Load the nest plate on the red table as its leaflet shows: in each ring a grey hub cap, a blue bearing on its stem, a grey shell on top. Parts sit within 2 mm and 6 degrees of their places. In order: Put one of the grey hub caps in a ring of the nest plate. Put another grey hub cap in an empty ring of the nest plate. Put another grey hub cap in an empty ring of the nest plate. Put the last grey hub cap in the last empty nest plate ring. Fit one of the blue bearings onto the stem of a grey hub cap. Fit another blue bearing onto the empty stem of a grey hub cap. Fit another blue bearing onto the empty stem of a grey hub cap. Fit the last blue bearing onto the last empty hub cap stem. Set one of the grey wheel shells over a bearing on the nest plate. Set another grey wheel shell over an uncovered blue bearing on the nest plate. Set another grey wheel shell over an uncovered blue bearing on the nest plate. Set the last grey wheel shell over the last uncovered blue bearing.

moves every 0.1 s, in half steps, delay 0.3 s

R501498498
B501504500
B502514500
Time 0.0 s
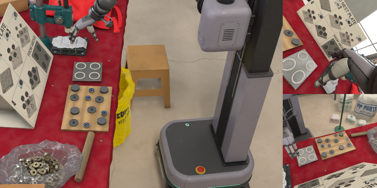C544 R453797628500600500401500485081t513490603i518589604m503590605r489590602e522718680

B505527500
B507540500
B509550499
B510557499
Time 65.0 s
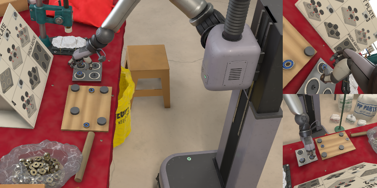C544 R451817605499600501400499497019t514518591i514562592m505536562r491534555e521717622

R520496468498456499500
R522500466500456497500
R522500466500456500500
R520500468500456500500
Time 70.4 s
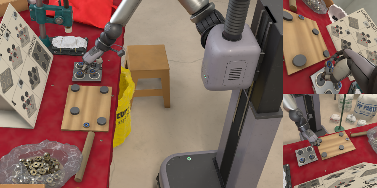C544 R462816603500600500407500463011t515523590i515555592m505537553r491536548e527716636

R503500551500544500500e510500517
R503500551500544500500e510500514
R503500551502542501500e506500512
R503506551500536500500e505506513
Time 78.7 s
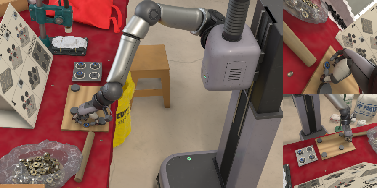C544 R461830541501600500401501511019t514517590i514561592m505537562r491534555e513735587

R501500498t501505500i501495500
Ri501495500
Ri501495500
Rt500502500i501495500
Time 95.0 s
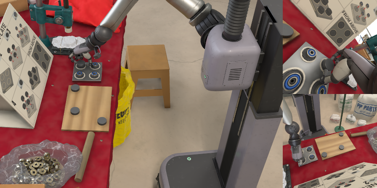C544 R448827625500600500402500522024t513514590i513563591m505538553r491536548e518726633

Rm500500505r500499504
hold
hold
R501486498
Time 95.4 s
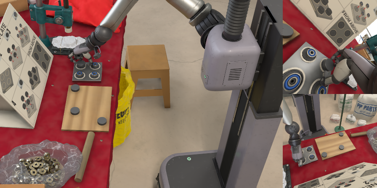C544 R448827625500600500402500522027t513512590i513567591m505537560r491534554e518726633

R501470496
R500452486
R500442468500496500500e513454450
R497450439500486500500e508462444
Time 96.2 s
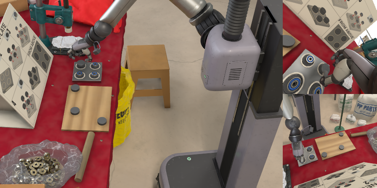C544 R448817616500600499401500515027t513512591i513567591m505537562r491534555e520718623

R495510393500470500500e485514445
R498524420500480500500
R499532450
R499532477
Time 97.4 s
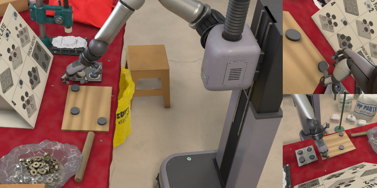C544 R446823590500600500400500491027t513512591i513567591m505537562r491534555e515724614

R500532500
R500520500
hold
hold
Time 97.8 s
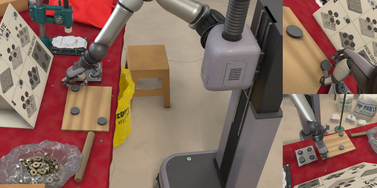C544 R446828590500600500400500491027t513512591i513567591m505537562r491534555e513729617

Rt501504500i501496500
Rt501505500i501495500
hold
Ri500495500
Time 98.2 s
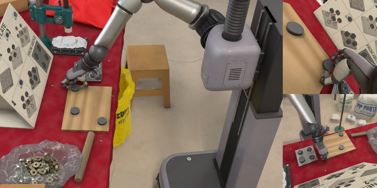C544 R446830590500600500400500491025t513514591i513565591m505537562r491534555e512730617

Ri500495500
Rt499498500i500499500
Rt499501499i500498499m500500499r500500499
Rt500504499i501496498m500500497r500500498
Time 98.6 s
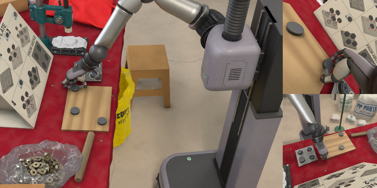C544 R446830590500600500400500491020t514516591i514561592m505537562r491534555e512730617

Rt501506499
Rt501506499i501493498m500500497r500500498
Rt501507499m500500497r500500498
Rr500500498
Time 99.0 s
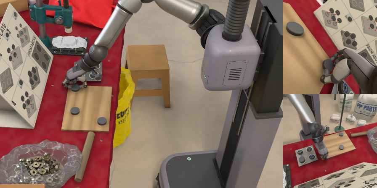C544 R446830590500600500400500491019t513517590i514560591m505537560r491534553e512730617

Rm500500497r500500498
Rr500500498
hold
R504490498t500506498m500500498r500501498
R504474498
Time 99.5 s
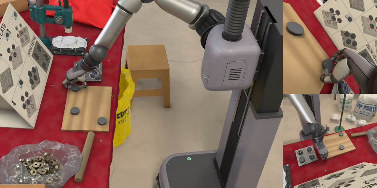C544 R446830590500600500400500491018t514517591i514560591m505537555r492534550e512730617

R504452505
R504428518501502498500i501493498m500501499r500501498e533438464
R508426547500508500500e539436476
R514442581500520500500e535450513
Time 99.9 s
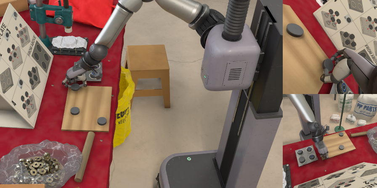C544 R446825591500600500400500491018t514517591i514560591m505537554r491535549e514727616

R515474596500524500500e524474546
R513502588500522500500e512498563
R510518561
R505520531502506501500
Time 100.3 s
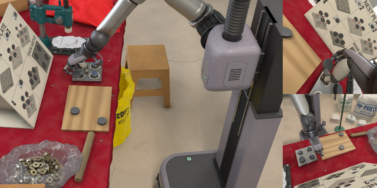C544 R447816602500600500400500499019t514517591i514560591m505538553r491535547e520718617

R503514510
hold
hold
hold
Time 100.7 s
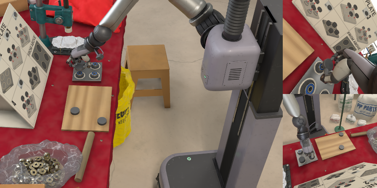C544 R448819610500600500400500505019t514517591i514560591m505538553r491535547e520720625

hold
R502508501491500499500
R502516504483500500500
R502522504476500500500
R501522506474500501500
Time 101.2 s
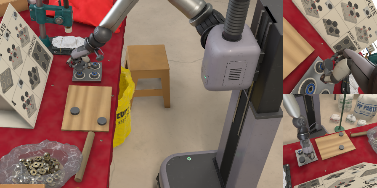C544 R448820610500600500400500505019t514517591i514560591m505538553r491535547e519721625

R500520503482500502500
R500514500
R502508494
R501504491
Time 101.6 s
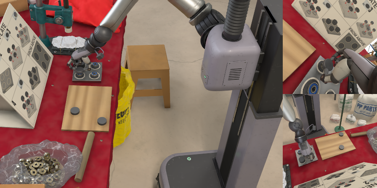C544 R448824611500599486400501505019t514517591i514560591m505538553r491535547e520727636

R501502491506500499500
R501502496510500500500
R501502498517500500500
R501502498520500500500
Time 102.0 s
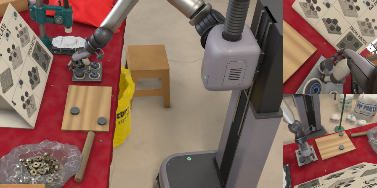C544 R448826610500599485400500505019t514517591i514560591m505538553r491535547e519729637

R503504500518500498500
R501504498514500498500
hold
R503500500504500501500
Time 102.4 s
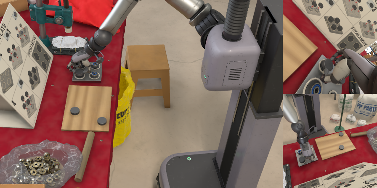C544 R448826610500600495400500505019t514517591i514560591m505538553r491535547e518727632

hold
hold
hold
hold
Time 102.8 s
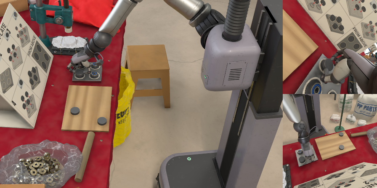C544 R448827610500600499400500505019t514518591i514560591m505538553r491535547e517726630

Rt500503499i501496499
Rt501500500i500499500
Rt500498500i500501500
Rt499497500i499503500
Rt499496500i500504500
Rt498495500i499505500m500499502r500499502
Rt500497500m500499505r500499504
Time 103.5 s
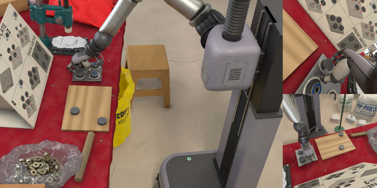C544 R449827610500600499400500505021t514516591i514562591m505538553r491535547e517727630

Rm500498506r500498505
Ri500501500m500499506r500499505
Rm500500505r500500504
Rr500500503
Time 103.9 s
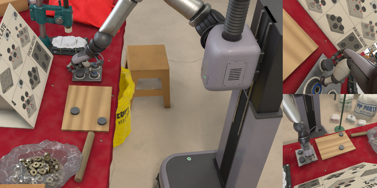C544 R449827610500600499400500505027t513512591i513566591m505536557r492534550e517727630

hold
Rr500500501
hold
R501496498
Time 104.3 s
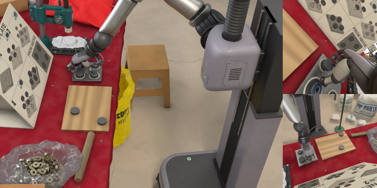C544 R448827610500600499400500505027t514512591i513567591m505536562r492534555e517727630

R501484498
R501468496
R501448478
R500438458500498500500e516448436
R501448422500492500500e511458422
R503468396502486501500e504476419
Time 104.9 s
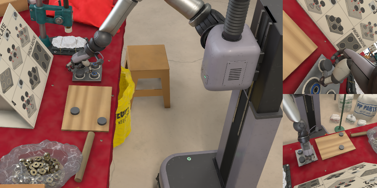C544 R448823609500600499400500505027t514512591i513567591m505536562r492534555e518723627

R502486376503482500500e496494419
R501494371502480501500e495504425
R502498366500480500500e492512433
R504500367500480500500
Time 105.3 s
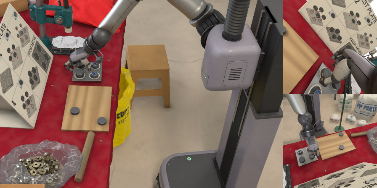C544 R448816596500600499400500500027t514512591i513567591m505536562r492534555e519717613

R503502372500482500500
R503510382500484500500
R502526411
R502538442
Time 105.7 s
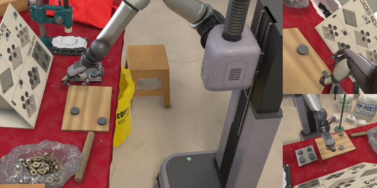C544 R448816574500600500401500488027t514512591i513567591m505536562r492534555e518720602

R501536471
R501526488
hold
R503506500
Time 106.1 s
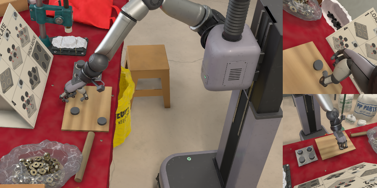C544 R449822559501600500402501482027t514512591i513567591m505536562r492534555e515726595

hold
hold
hold
R501510498e500506486
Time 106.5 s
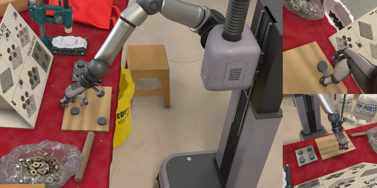C544 R449823559500600500402500482027t514512591i513567591m505536562r492534555e515727594

R503524500
R503532500
R503530500
R503520500
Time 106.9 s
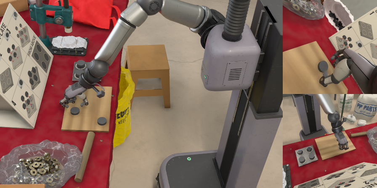C544 R449825559500600500402500482027t514512591i513567591m505536562r492534555e515728592

hold
R500502500
Rt500505500i500496500
Ri500495500
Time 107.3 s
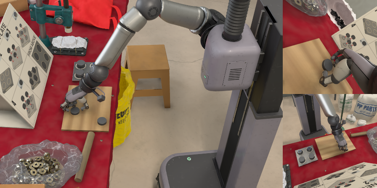C544 R449829559500600500402500482027t514512591i513567591m505536562r492534555e514730591

Ri501495500
Ri501495500
Rt500501500i501495500
Rt500498500i500499500
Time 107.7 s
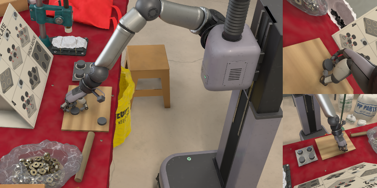C544 R449830559500600500402500482022t514515591i513563592m505536562r492534555e514731591

Rt500501499i500498499m500500499
Rt500504499i500496498m500500497r500500498
Rt500506499
Ri501493498m500500497r500500497
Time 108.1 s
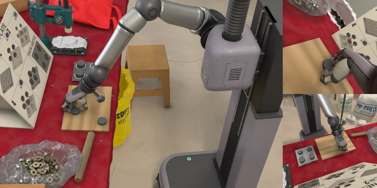C544 R449830559500600500402500482021t513515591i514560592m505536562r492534555e514731591

Rt501507498m500500497
Ri501493498r500500498
Rm500500497r500500498
Rr500500498
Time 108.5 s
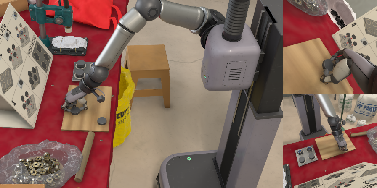C544 R449830559500600500402500482019t513517591i514559591m505537558r492534552e514731591

hold
R501490498m500500498r500501498
R501474498
R504450505
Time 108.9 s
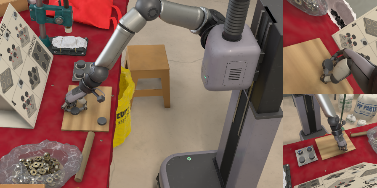C544 R449830559500600500402500482018t514517591i514560591m505537555r492534550e514731591

R507424522i501492498m500501499r500501498
R513422551500506500500
R520440586500518500500e536436533
R526468615500528500500e534446524
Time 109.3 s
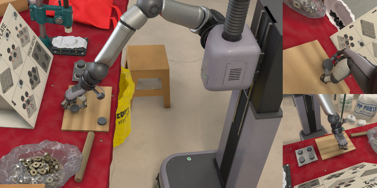C544 R449821561500600500402500483018t514518591i514560592m505537554r491535548e516726593

R530486630500532500500e525458540
R531496635500534500500e517468569
R533498636501534498500e512478587
R533500636501534498500e515484589
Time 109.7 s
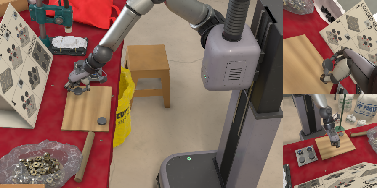C544 R453815580500600500400500498019t514518591i514560592m505538553r491535547e522716600

R531500635501534498500e517486586
R531500632502532501500e521490581
R530500630502532501500e523494575
R528508616502526501500e519500570
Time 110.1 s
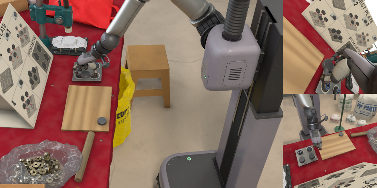C544 R458815601500600500401500516019t514518591i514560592m505538553r491535547e524712615

R522516589500518500500e510510561
R514522559e502516548
R506522529e495518531
R503516510e494514515
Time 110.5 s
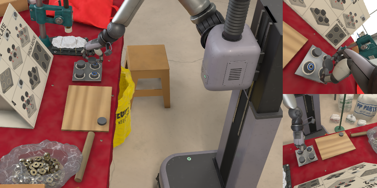C544 R462816621500600500405500531019t514518591i514560592m505538553r491535547e527712628

Re495508507
hold
hold
R503508500493500503500t499505499m500500499r500501500
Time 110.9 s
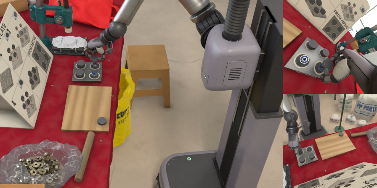C544 R463820625500600500406500533019t514518591i514560592m505538553r491535547e527715632

R503516502485500507500
R505524503480500508500
R505524506479500509500
R505520503485500507500
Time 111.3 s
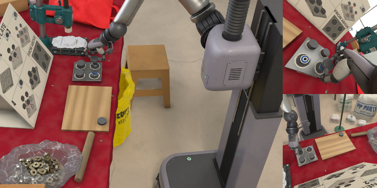C544 R463821625498600495406500533019t513517591i514560592m505538552r491536547e527717636

R503516500
R501510496
R499504492
R499500492504500498500
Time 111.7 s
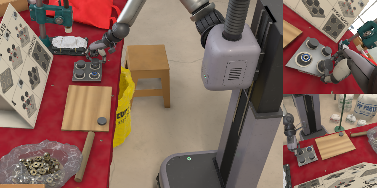C544 R463825626494599487406499533019t513517591i514560592m505538552r491536547e529723647

R499502494510500497500
R501504496516500494500
R500504497519500494500
R501504498519500494500
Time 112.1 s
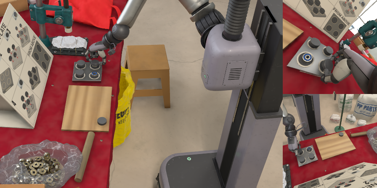C544 R463826625495599489406499533019t513517591i514560592m505538552r491536547e528723645

R501504498513500495500
hold
R502502501504500498500
hold
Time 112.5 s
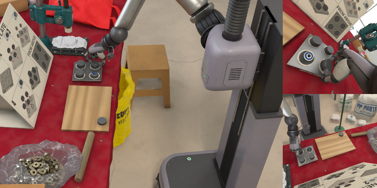C544 R463826625498600499406499533018t513517591i514560592m505538552r491536547e524721637

hold
R501502498
hold
R501494498
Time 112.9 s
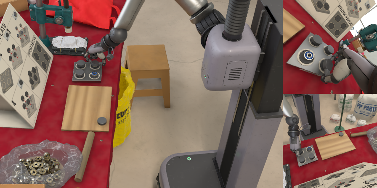C544 R463826626499600501405499533018t513517591i514559592m505538552r491536547e524720636

R501482498
R501470498
R501460496e517470483
R501464496498500499500e514474483
R501478496e509484487
